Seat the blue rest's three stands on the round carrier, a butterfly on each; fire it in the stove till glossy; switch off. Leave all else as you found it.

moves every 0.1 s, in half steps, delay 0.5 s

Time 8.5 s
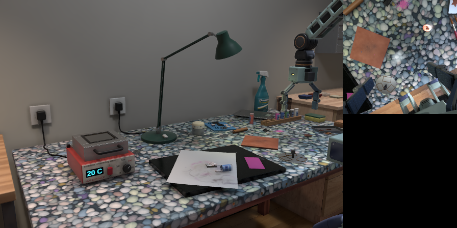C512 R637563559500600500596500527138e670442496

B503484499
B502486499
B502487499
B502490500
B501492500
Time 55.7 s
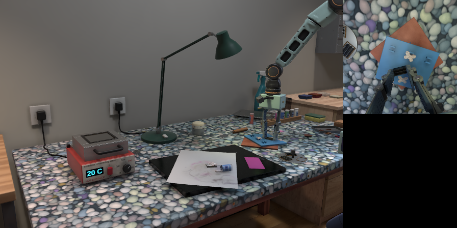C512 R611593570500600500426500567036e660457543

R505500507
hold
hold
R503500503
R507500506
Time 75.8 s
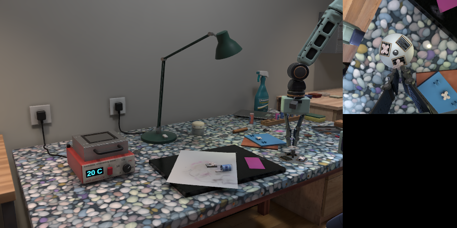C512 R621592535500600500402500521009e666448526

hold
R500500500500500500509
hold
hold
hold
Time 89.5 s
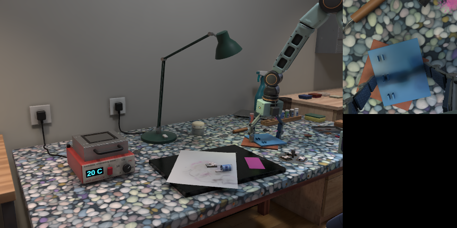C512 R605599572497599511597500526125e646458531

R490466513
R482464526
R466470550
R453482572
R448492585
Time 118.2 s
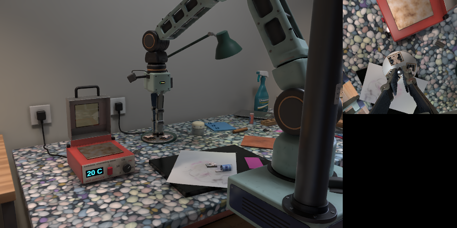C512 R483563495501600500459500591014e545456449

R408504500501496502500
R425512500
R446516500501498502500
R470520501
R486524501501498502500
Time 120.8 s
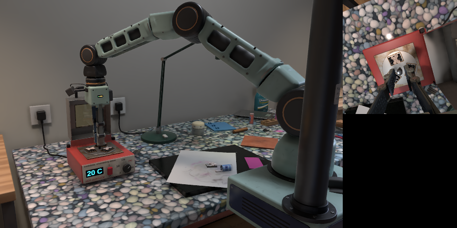C512 R439573494500600500453500588028e516483458

R505396491527498515500
R505392490531496518500
R505394490531496520500
R505396496533496519500
R492400512533496517500
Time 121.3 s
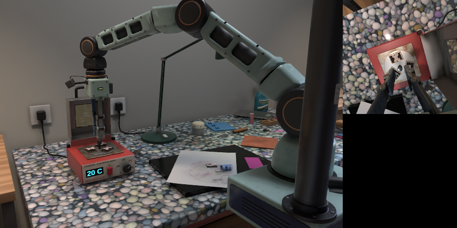C512 R440559494495600508452491588029e521473453

R475412536533498517500
R460448561531498518500
R452478575530496516500
R459502566524498512500
R470506548517498510500
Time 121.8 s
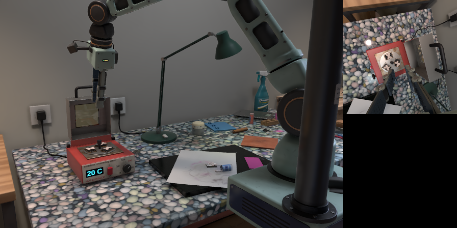C512 R441533492478592534454460579031e537455436

R485504523509498507500
R497502508
hold
hold
hold
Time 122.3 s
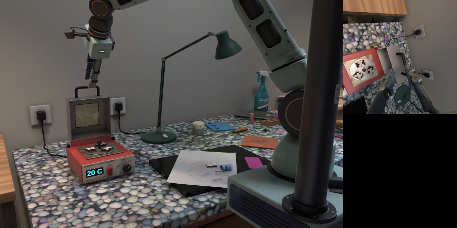C512 R430523508466576555460435565031e534456436

hold
R494518513
R487534527500502500500
R484536530
R487526522
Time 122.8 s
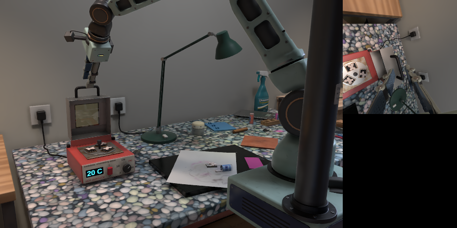C512 R429524510464574557461433563031e534456436

R494514513
hold
hold
hold
hold
R499500498500500500477
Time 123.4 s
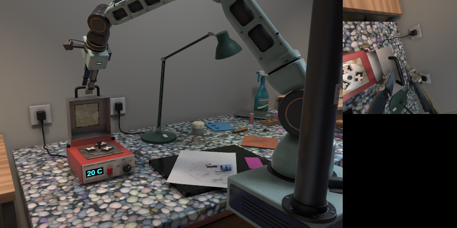C512 R426531515465574557461433563031e529461440

hold
hold
hold
hold
hold
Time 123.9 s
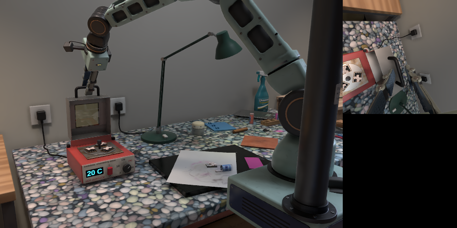C512 R426531515464574557461433563029e529461440

R501500502499500498497
hold
hold
R502500499502500499500
hold
hold
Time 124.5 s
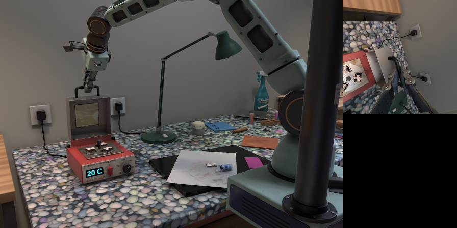C512 R426531515465574557461433564009e529461440

hold
R509500486499500498500
R520500469497498497500
R534504446493498494500
R544510431493500492500
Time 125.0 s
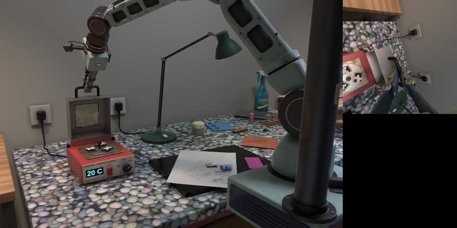C512 R426531515465574557461433563009e529461440

R549520423491500493500
R548530421491500493500
R547540423490500491504
R546548426490500491500
R542556432488500492500
R540564437488500492500
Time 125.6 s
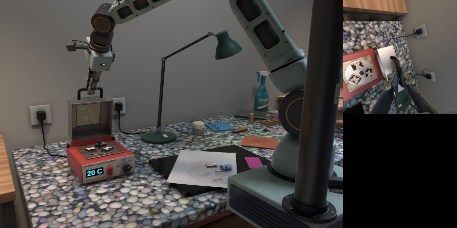C512 R434532503466577554460437566009e537454433

R534572444488500492500
R531578449489500494500
R526586457489500494500
R523588465489502494500
R515574477489502494500
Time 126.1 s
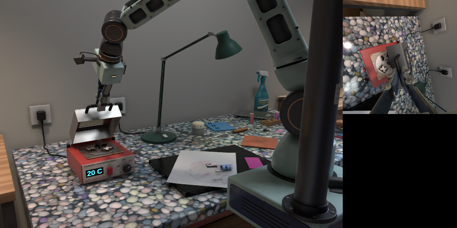C512 R447547482472584546455446571009e542450427

R510560483490502495500
R507544491
R504530494496500500500
R503514497
hold
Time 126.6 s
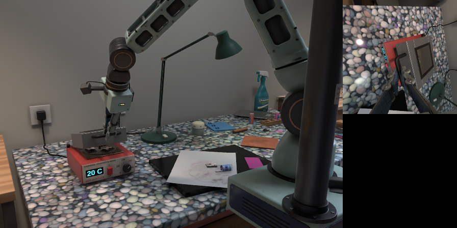C512 R453568472476589540452454575009e536453428

hold
R503506497497502499510
R503506497497502499509
hold
hold
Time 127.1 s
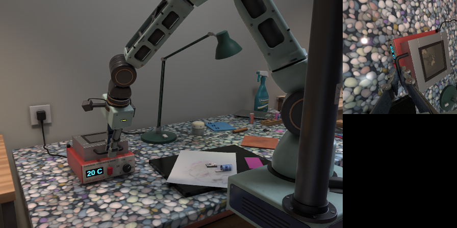C512 R454575471477590537452457576009e533455429

R498500501498500501500
hold
hold
hold
hold
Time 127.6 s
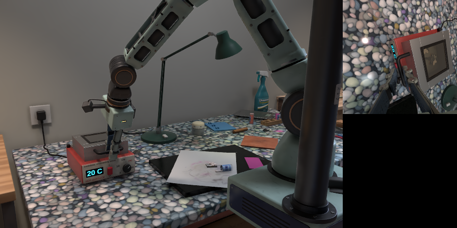C512 R454576470478591536452458577018e533455429

R505482496
R509466486503500501500
R519454467509500505500
R526458451517500510500
R530494450522500513500
R526540457525500514500
R508572486525500514500e442526463
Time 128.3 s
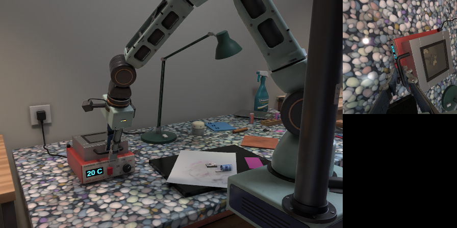C512 R455574470478591536452458577018e536453428

R492578512522500513500
R487568520515502511500
R489548515510500509500
R493522509507500506500
hold
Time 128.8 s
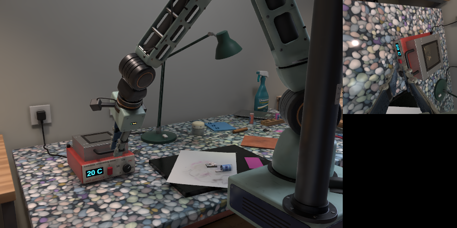C512 R461574458468580551457440568018e536451414

hold
hold
R492516512500500500482
R484532524
R482534526
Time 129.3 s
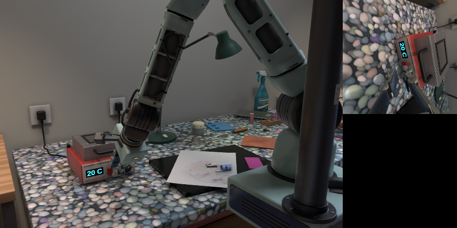C512 R458587462463571560463429560018e523459412

R487520522
R490504517
R491494514
R490486513
R492486512
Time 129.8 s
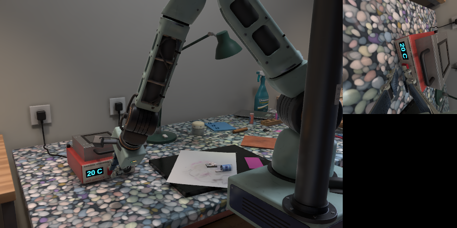C512 R456592466463571560463429560000e518463414

R494488511
hold
hold
hold
R504496494
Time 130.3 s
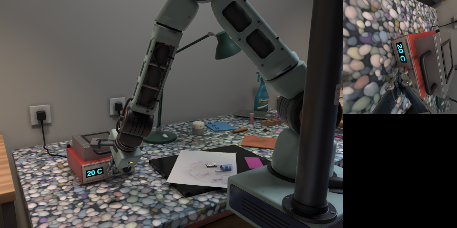C512 R454591469463571560462430560000e518463416

R513496480
R521488466
R522478463
R516484476
R505494491
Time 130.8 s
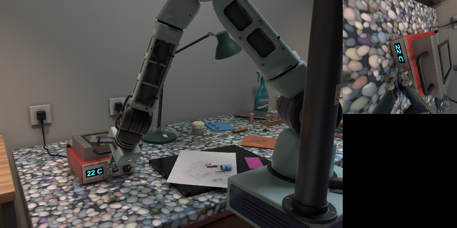C512 R454590469463571560463429560000e519463416

R500500500
hold
hold
hold
hold
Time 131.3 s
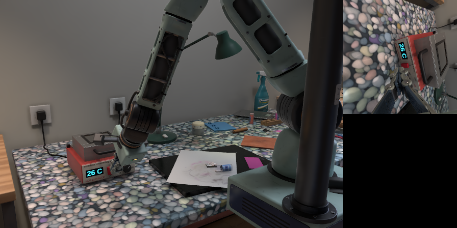C512 R458587462462570560463429560000e523459413

hold
hold
hold
hold
hold
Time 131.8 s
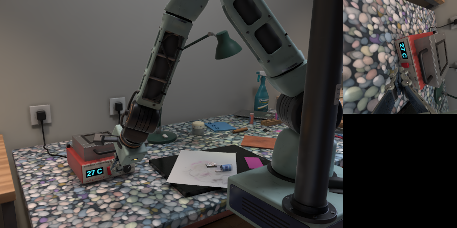C512 R458587462463571560463429560000e523459413

hold
hold
hold
hold
hold
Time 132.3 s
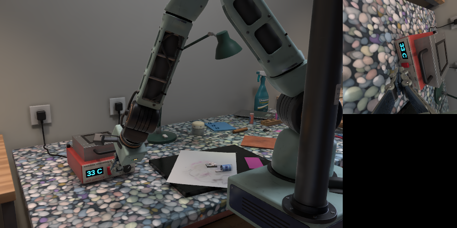C512 R458587462463571560463429560000e523459413

hold
hold
hold
hold
hold
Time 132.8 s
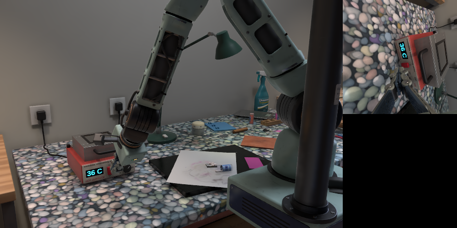C512 R458587462463571560463429560000e523459413

hold
hold
hold
hold
hold
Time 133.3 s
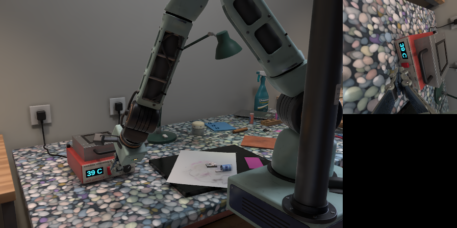C512 R458587462463571560463429560000e523459413

hold
hold
hold
hold
hold
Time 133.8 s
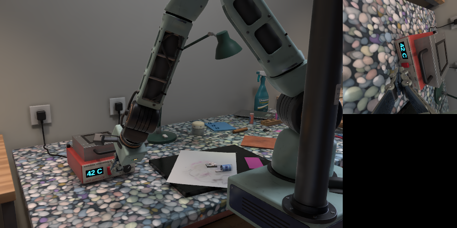C512 R458587462463571560463429560000e523459413

hold
hold
hold
hold
hold
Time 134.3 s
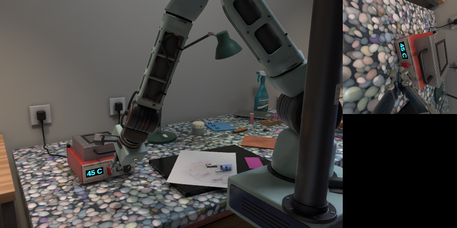C512 R458587462463571560463429560000e523459413

hold
hold
hold
hold
hold
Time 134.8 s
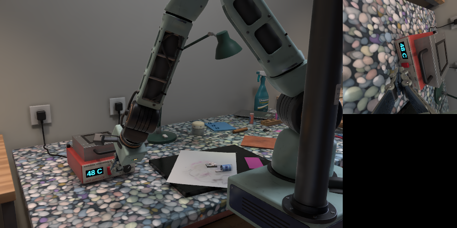C512 R458587462463571560463429560000e523459413

hold
hold
hold
hold
hold
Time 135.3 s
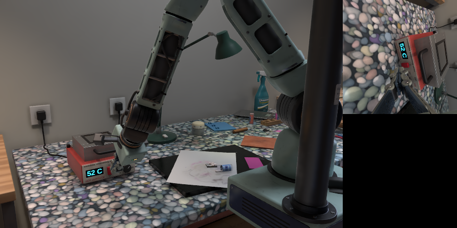C512 R458587462463571560463429560000e523459413

hold
hold
hold
hold
hold
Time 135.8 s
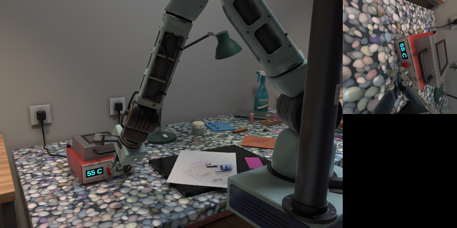C512 R458587462463571560463429560000e523459413

hold
hold
hold
hold
hold
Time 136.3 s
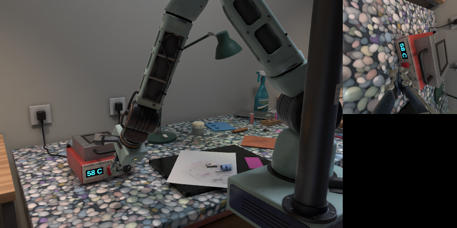C512 R458587462463571560463429560000e523459413

hold
hold
hold
hold
hold
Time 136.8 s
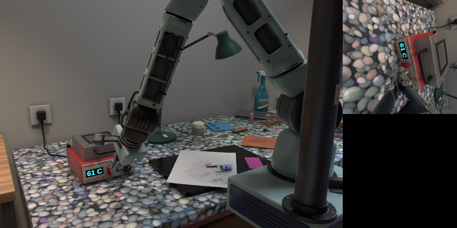C512 R458587462463571560463429560000e523459413

hold
hold
hold
hold
hold
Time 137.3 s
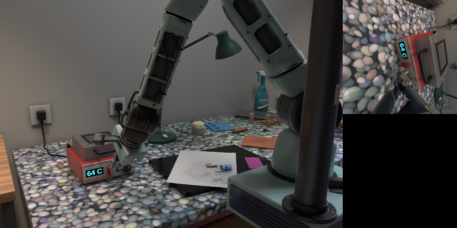C512 R458587462463571560463429560000e523459413

hold
hold
hold
hold
hold
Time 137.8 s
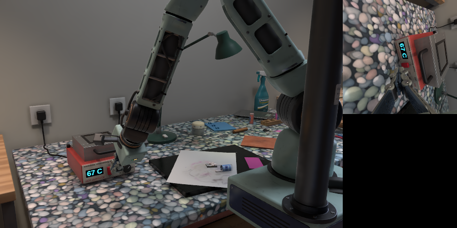C512 R458587462463571560463429560000e523459413

hold
hold
hold
hold
hold
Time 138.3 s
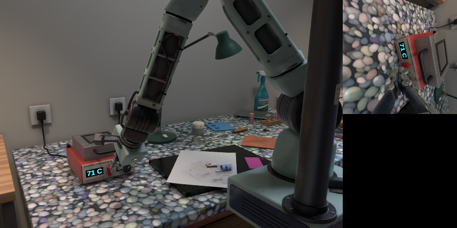C512 R458587462463571560463429560000e523459413

hold
hold
hold
hold
hold
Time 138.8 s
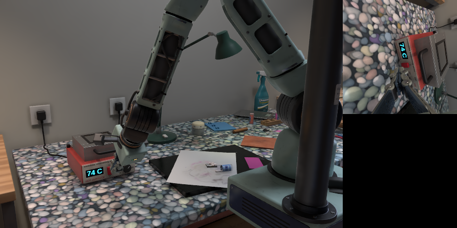C512 R458587462463571560463429560000e523459413

hold
hold
hold
hold
hold
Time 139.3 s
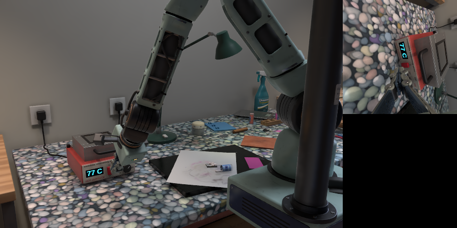C512 R458587462463571560463429560000e523459413

hold
hold
hold
hold
hold
